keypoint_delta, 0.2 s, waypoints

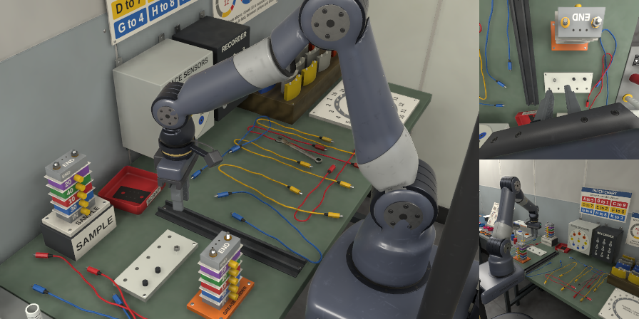R -112 753 887, 0 100 0, -25 0 -97, 24. Base. Camera 943, 1 59 81, 100 -1 0

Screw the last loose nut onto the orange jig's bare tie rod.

R489515519480501502518501501 B500499500
